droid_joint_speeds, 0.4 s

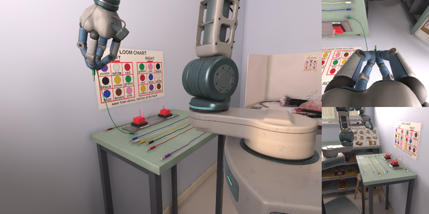R joints 21 -60 -16 112 61 54 -33, 548 -44 1144, 48 -27 -83, 87 29 41, 2, tips 0 -10 159, 11 0 157, 0 11 160, -10 0 161. Torso joints 578. Base. Camera 239 434 1120, 22 -95 -22, -98 -22 -4

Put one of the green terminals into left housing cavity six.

[0.36, -0.13, -0.25, -0.46, -0.28, 0.43, -1.15, 1.00, 0.000, 0.000, 0.000, 0.000, 0.000, 0.000, 0.000, 0.000, 0.000, 0.000, 0.000, 0.000, -0.001, 0.000, 0.000, 0.000]
